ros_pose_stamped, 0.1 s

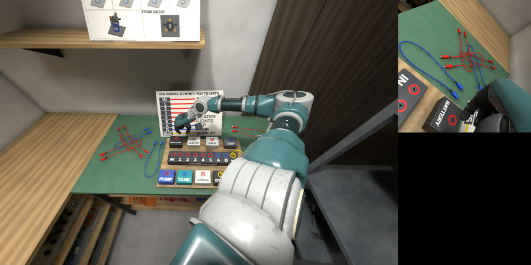R 455 -403 964, 8 -8 -99, 81 58 2, 12, tips 15 27 125, 15 66 125, 6 44 74, -10 40 66, -22 39 59. Base. Head -54 49. Camera 98 -69 1520, 39 -52 -76, -80 -59 0
pose: {position: {x: 0.4553, y: -0.4030, z: 0.9642}, orientation: {x: 0.458, y: 0.887, z: -0.017, w: 0.053}}
gripper: {position: 0.0124}
thumb: {thumb_x: 0.0150, thumb_y: 0.0275, thumb_z: 0.1246}
index: {index_x: 0.0152, index_y: 0.0663, index_z: 0.1253}
middle: {middle_x: 0.0061, middle_y: 0.0435, middle_z: 0.0738}
ring: {ring_x: -0.0098, ring_y: 0.0402, ring_z: 0.0658}
little: {little_x: -0.0215, little_y: 0.0389, little_z: 0.0592}
base: {forward: 0.0000, left: 0.0000, turn_left: 0.000}
head: {pan: -0.935, tilt: 0.856}

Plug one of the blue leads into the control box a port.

pose: {position: {x: 0.4765, y: -0.3949, z: 0.9536}, orientation: {x: 0.467, y: 0.879, z: -0.041, w: 0.089}}
gripper: {position: 0.0126}
thumb: {thumb_x: 0.0149, thumb_y: 0.0275, thumb_z: 0.1247}
index: {index_x: 0.0150, index_y: 0.0659, index_z: 0.1252}
middle: {middle_x: 0.0058, middle_y: 0.0438, middle_z: 0.0735}
ring: {ring_x: -0.0098, ring_y: 0.0402, ring_z: 0.0651}
little: {little_x: -0.0214, little_y: 0.0389, little_z: 0.0592}
